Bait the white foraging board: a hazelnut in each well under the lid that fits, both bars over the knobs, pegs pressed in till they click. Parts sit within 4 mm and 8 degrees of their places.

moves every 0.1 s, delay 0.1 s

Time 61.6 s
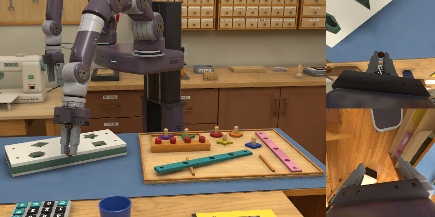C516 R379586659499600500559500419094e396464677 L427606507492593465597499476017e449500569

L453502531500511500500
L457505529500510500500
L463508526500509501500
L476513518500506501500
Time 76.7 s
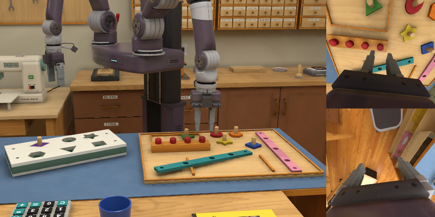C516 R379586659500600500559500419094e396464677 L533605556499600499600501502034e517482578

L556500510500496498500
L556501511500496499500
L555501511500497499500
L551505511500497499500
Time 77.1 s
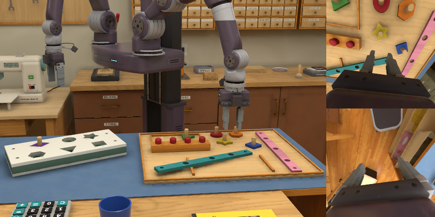C516 R379586659499600500559500419094e396464677 L557605561500600499600501508034e530487585

L545509510500497499500
L531513508500497498500
L516515504
L506510502
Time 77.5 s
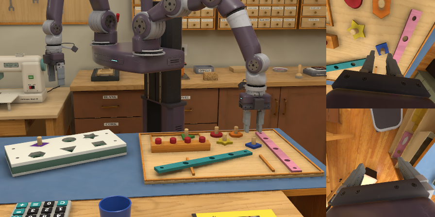C516 R380586659499600500559500419094e396464677 L573610564500600499599500512034e540495589

hold
hold
L500499500500500500500
hold
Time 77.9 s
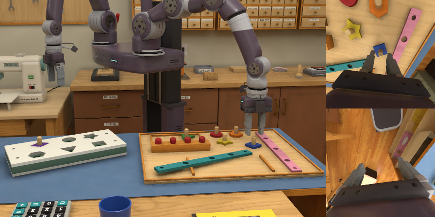C516 R379586659499600500559500419094e396464677 L574611565501600499599499512034e541498589

hold
L499499501
hold
L499504501
L499514501
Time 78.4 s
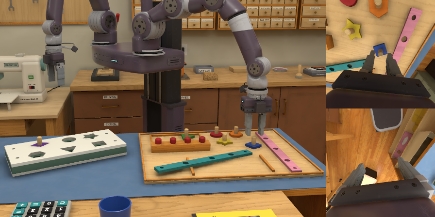C516 R379586659499600500559500419094e396464677 L574612564501600499599499512034e541498589

L500518500
L500515500
L500509500
L499503501
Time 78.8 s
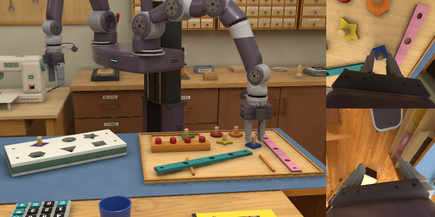C516 R379586659499600500559500419094e396464677 L574618564501600500599499512034e542504588

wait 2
L499499501
hold
L498499501
hold
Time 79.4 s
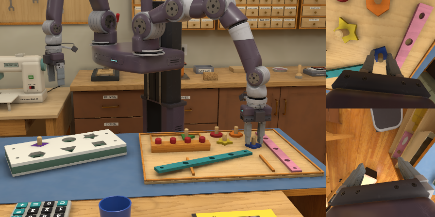C516 R379586659499600500559500419094e396464677 L574619564501600499599499512034e542504588

hold
hold
L500499500500500500466
hold
hold
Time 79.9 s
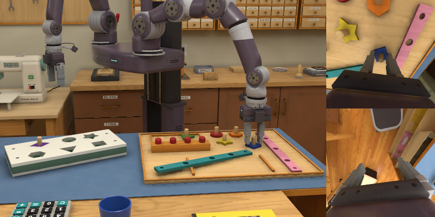C516 R379586659499600500559500419094e396464677 L574619564501600499599499512030e542504588

L499499501
L499494501
L499484501
L496472500
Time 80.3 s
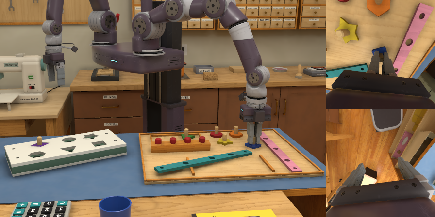C516 R379586659499600500559500419094e396464677 L574619564501600500599499512014e542503588

L490463499
L478464496500501500500
L461474492500502501500
L450486490500502501500
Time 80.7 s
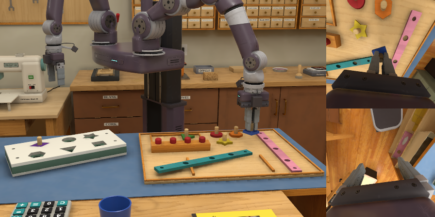C516 R379586659499600500559500419094e396464677 L569605563502600499599499512014e537491589

L446493490
L444497490500502501500
L444499491
L444499492500502501500
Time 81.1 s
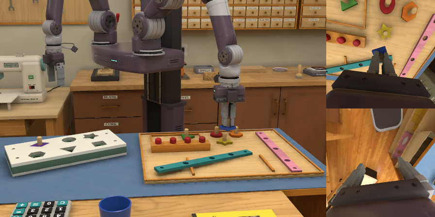C516 R379586659499600500559500419094e396464677 L547601559501600499600499509014e525482584

L444499493
L444499493500502501500
Re500500501 L444500494e467494483
L444499494500502501500
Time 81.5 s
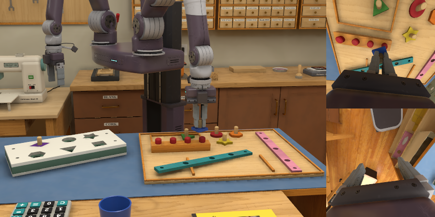C516 R379586659499600500559500419094e396464677 L526601556501600499600499507014e510479578

L445500495500502501500
L444500496500502501500
L444499496
L444499497500502501500
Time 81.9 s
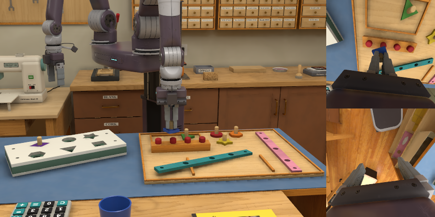C516 R379586659499600500559500419094e396464677 L502601553501600499600499505014e494477572

L444499497
L444499498500502501500
L444500499
L444500499499502502500
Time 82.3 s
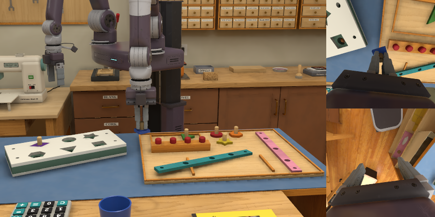C516 R379586659499600500559500419094e396464677 L474601551501600500600499502014e476477571

L443501499499502502500
L447505501500502501500
L453510501
L466514501500501501500
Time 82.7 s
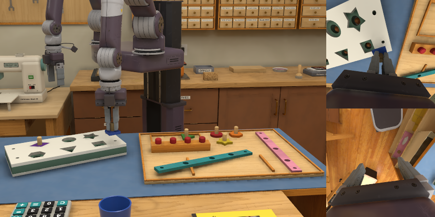C516 R379586659499600500559500419094e396464677 L451602550501600499600499499014e459480573

L483517501
L494514501
L499507501
hold
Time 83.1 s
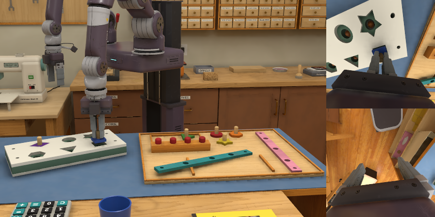C516 R379586659499600500559500419094e396464677 L441609550500600500600500498014e451486572

hold
hold
hold
hold
L502499501
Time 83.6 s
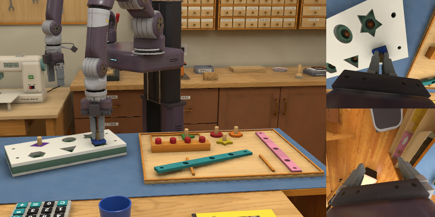C516 R379586659499600500559500419094e396464677 L441610550500600499600500498014e451487571

hold
hold
hold
L500500501
L501501501
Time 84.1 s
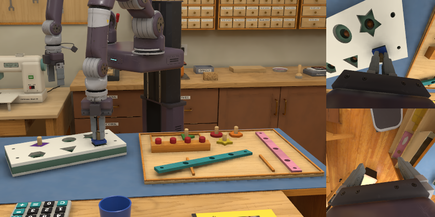C516 R379586659499600500559500419094e396464677 L441610550500600499600500498014e452487571

L501503502
L500505502
L500506501
L500506501
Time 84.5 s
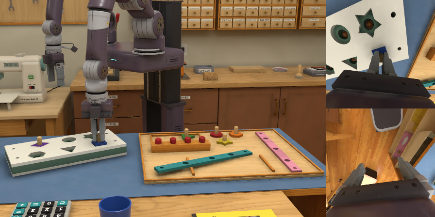C516 R379586659499600500559500419094e396464677 L441612550500600499600500498014e451488571

hold
L500500501
hold
hold
L501499501500500500520
